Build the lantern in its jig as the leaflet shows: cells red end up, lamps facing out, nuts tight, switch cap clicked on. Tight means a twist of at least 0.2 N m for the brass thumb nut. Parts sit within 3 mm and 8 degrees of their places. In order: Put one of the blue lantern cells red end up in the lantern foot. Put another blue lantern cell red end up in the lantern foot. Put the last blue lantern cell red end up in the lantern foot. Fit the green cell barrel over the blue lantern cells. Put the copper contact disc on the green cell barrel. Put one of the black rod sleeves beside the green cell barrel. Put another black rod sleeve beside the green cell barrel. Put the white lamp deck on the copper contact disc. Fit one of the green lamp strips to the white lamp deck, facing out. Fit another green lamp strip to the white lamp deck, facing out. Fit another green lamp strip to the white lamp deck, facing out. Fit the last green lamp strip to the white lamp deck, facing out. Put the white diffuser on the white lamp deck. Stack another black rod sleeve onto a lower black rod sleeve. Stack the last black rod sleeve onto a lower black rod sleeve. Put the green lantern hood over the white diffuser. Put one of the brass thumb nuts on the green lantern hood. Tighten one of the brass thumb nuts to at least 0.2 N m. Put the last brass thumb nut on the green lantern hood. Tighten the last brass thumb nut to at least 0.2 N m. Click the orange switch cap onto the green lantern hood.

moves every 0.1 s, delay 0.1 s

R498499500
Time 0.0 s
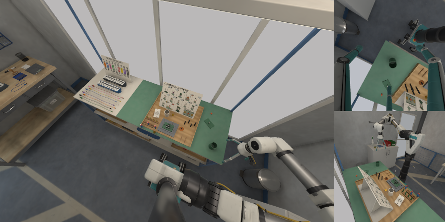C562 R611715279500600500409500542175t500404700i583548700m417548700e623611197

B500505500
B500517500
B500532500
B499546500
B499556500
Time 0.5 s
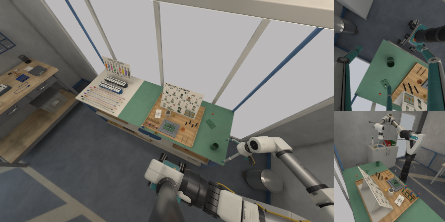C561 R606716281499600500409499542175t500404700i583548700m417548700e617610201

B499559500
B500555500
B500545500
B500531500
B500514500
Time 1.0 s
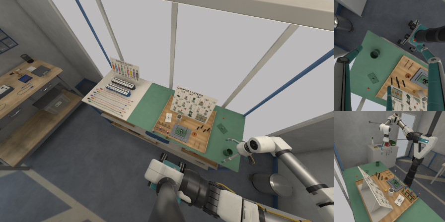C562 R613714278501600499409501542175t500404700i583548700m417548700e627611195

hold
hold
hold
hold
hold
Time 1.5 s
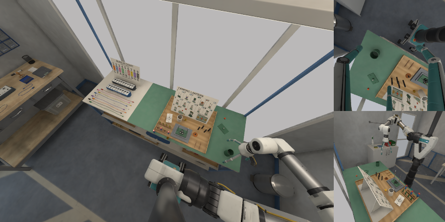C562 R611716279499600500409499542175t500404700i583548700m417548700e622612196

hold
hold
hold
hold
hold
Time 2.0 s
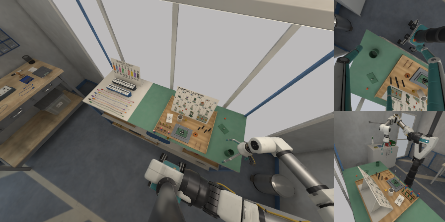C562 R611715279500600500409500542175t500404700i583548700m417548700e623611197

R495493502500498500500t500504500i496498500m504498500 B500500500
R488486506500495500500t500510500i491495500m509495500
R476480514500491500500t500512500i490494500m510494500
R465478521500488500500t500511500i491495500m509495500
R454480529500484500500t500511500i491495500m509495500
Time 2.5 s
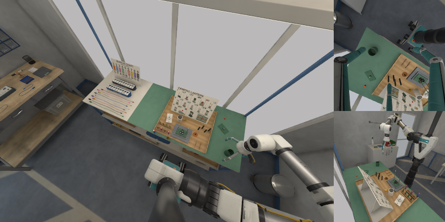C562 R605710283500600500406500534153t500417700i572541700m428542700e622607202

R446483534500482500500t500511500i491495500m509495500
R440486537500480500500t500511500i491495500m509495500
R438490537500480500500t500511500i491494500m509494500
R437494536501479501500t500511500i490494500m510494500e489485558
R437498535501479501500t500511500i490494500m510494500e498502558
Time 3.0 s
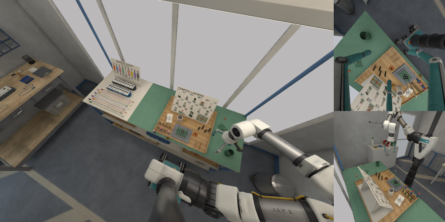C562 R582705297501600499400501507119t500435700i557533700m443533700e615592227

R437502533501480502500t500511500i490495500m510495500e504516559
R438505532501480501500t500511500i490495500m510495500e505524563
R438508531501480501500t500512500i490494500m510494500e502528566
R438510530501480501500t500512500i490494500m510494500e495526566
R446511525501483501500t500512500i490494500m510494500e491522556
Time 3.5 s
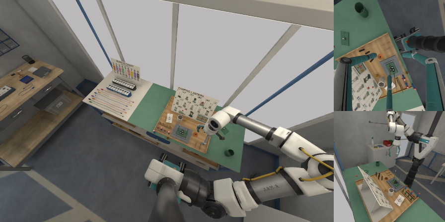C562 R557707311501600499403501477082t500454700i542524700m458524700e614599255

R455511519501486501500t500512500i490494500m510494500e497531547
R463511514501488501500t500512500i489494500m511494500e508549541
R468510511500490501500t500513500i489494500m511494500e518571539
R478507509501493501500t500513500i489494500m511494500e515562528
R488504505t500506500i489494500m511494500e510540514
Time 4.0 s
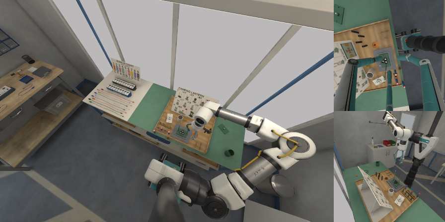C562 R542712317500600499408500461043t500475700i525515700m475515700e616619274

Rt500505500i495497500m505497500
Rt500501500i499499500m501499500
R498499499500500500500t500507498i495497498m505497498
Rt500501500i498499500m502499500
hold
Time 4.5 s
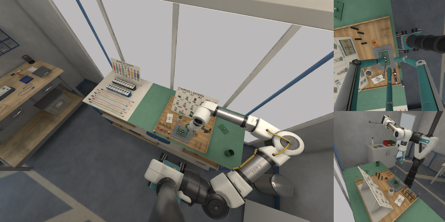C562 R541712318500600500408500460025t500482699i517510699m483510699e616622276

hold
hold
hold
R497498499
hold
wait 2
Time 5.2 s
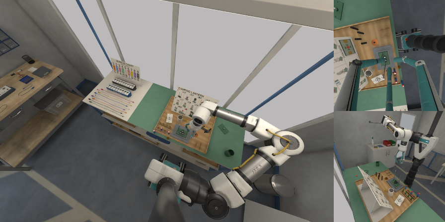C562 R540712318500600500408500460028t500480700i518511700m482511700e616622276

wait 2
R500499499
R503498499500501499500
R508498500500502498500
R513497500501502497500
R518496501501503496500e506491486
R523495500501504495500e506488483
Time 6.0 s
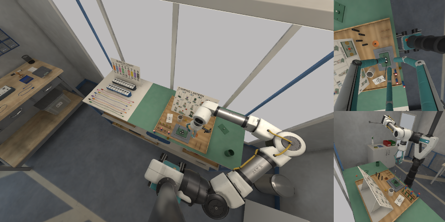C562 R544712318502600500408502461028t500480700i518511700m482511700e617621273

R528494500501505494500e506485480
R533492499501506493500e507485477
R538491498502507493500e507483473
R542489497502508492500e507482470
R546487495502509492500e507481467
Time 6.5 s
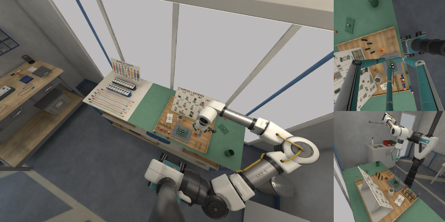C562 R558709318510599502405510469028t500480700i518511700m482511700e619614264

R549485493502510491500e507482464
R551483490502510491500e507482461
R553482487502511492500e506483457
R554481484502512492500e506484455
R555481481502513493500e505486452
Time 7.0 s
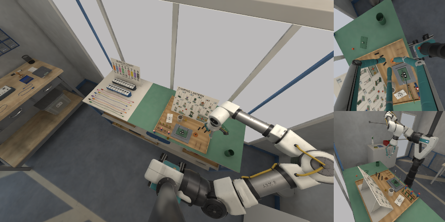C562 R580703315522598503404522484028t500480700i518511700m482511700e622606248

R555480477502514493500e505489450
R554481474502514494500e504492447
R551481471502514495500e504496446
R549483468502514496500e503500445
R545486465502514498500e503504444
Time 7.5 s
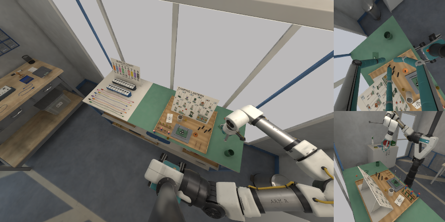C562 R606695303530596500405530506028t500480700i518511700m482511700e623602227

R542489463502514499500e503509444
R537493463503514501500e504515444
R532496463503513502500e504520447
R527501465503512503500e504524450
R521505467502510504500e504528454
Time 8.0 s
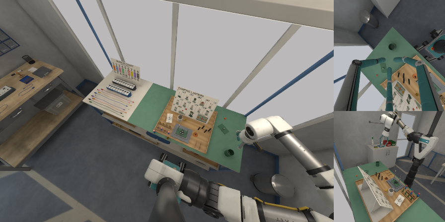C562 R621692290528596499407527524028t500480700i518511700m482511700e624608204

R516509470502509506500e504533458
R510512473503508507500e504538462
R505515478503506508500e505541466
R500518483503504508500e506543472
R495520488502502509500e507545479
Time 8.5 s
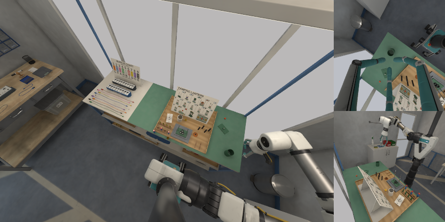C562 R626697278518598501408516536028t500480700i518511700m482511700e625623189

R491521494502501509500e508547485
R487521499502499509500e508547491
R483520504502497509500e508544496
R480519508502495508500e507538502
R478518512502494508500e508536507
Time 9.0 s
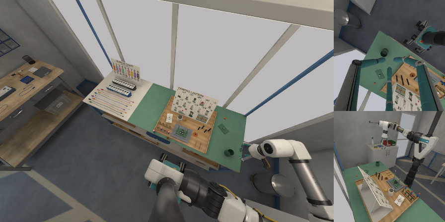C562 R621707277505600505406503535028t500480700i518511700m482511700e629642186

R476516515502493507500e507530511
R475514517501492506500
R474511518501491505500
R474509519501490504500e508520520
R474507519501489503500e507515522
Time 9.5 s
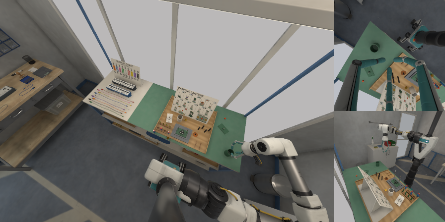C562 R611713283494600507403493525028t500480700i518511700m482511700e632656194

R474505519500489502500
R475503518500489501500e507506524
R476502518499489501500e506503526
R478500516499489500500e505499525
R479498516499488499500e505498525
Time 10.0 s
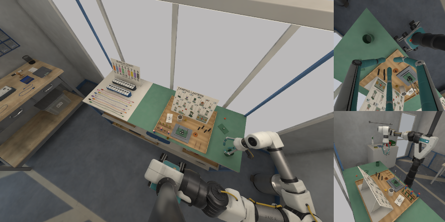C562 R602716291491599505401490509028t500480700i518511700m482511700e635661207

R482498514499489498500e504497522
R484498512499490497500e503496521
R485497510499491497500e503494517
R486497509499492497500e502494517
R488496508499493497500e501493516
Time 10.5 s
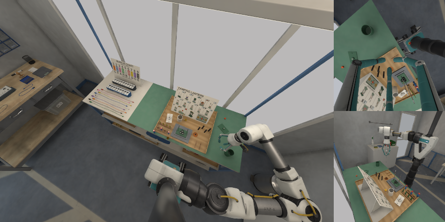C562 R595715296494600502400494494028t500480700i518511700m482511700e637659217

R490496507499493497500e501493513
R492496506499494497500e501493510
R493497505499495497500e501494508
R494497504500496497500e500494506
R495497503500497497500e500494505
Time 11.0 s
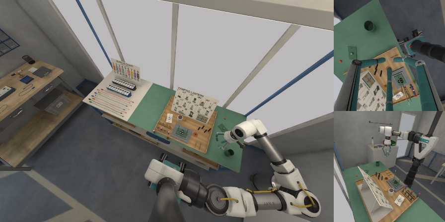C562 R592714299498600500401498486028t500480700i518511700m482511700e638656224

R496497502500497498500
hold
R497498500
hold
hold
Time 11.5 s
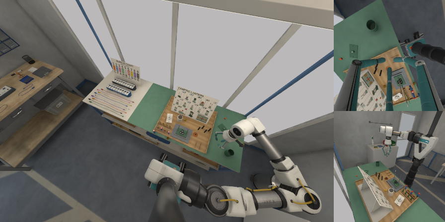C562 R592714300500600500402500482028t500480700i518511700m482511700e638655226

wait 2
R494493501500498500500
R488488503500497500500
R475486508500494500500
R462490513500492499500
R449495518500490499500
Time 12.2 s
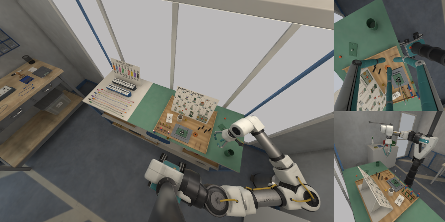C562 R587711301500600500402500478028t500480700i518511700m482511700e637654233

R439501522500489500500
R434506523500488500500e485501564
R433510523500487500500
R434512523500487500500
R434515522500487500500
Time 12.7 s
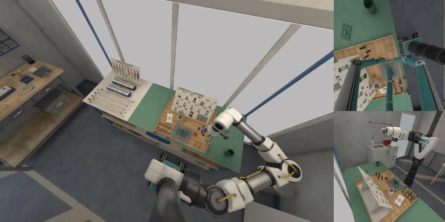C562 R563712310501600500407501462028t500480700i518511700m482511700e630655261

R434517522500487501500
R434519522500487501500
R435520522500487501500
R436522521501487500500
R437524521501487500500
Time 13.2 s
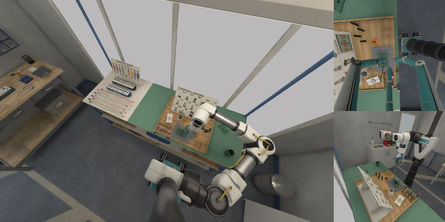C562 R536720320500600499416500445028t500480700i518511700m482511700e614659287

R438527521501487500500
R439529521501487501500
R441533520501487501500
R443537519501487501500
R448541517501487500500
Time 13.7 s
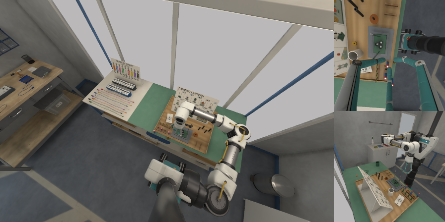C562 R512733329500600499428500431028t500480700i518511700m482511700e594667304

R458545514501488500500
R470546510501489500500
R483541505
R492533501
R497523500
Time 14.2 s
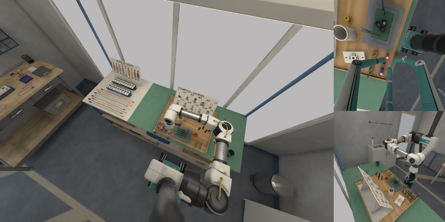C562 R499751334501600500439500421028t500480700i518511700m482511700e583676308

R498516499
hold
R499503499
hold
R499500499
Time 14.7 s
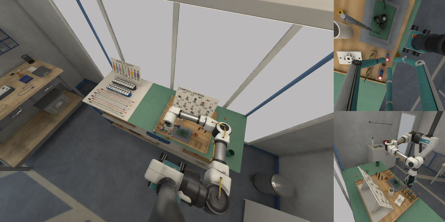C562 R498756334500600500439500420028t500480700i518511700m482511700e583678307

hold
hold
R498503501
R498508503
R498514504
R499517505
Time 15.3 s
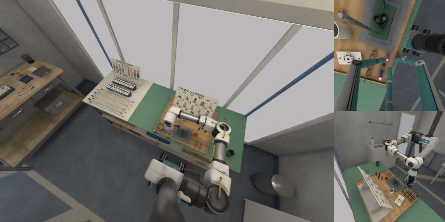C562 R498758334500600500439500420028t500480700i518511700m482511700e582679307

R499516503
R499514501500500500500
R499510500
R499508500
hold
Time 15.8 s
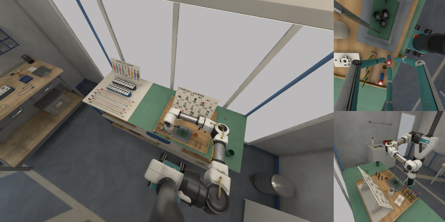C562 R498764335500600500439500420028t500480700i518511700m482511700e581682307

hold
hold
Rt500503500i497498500m503498500
R498499499t500506500i495497500m505497500
hold
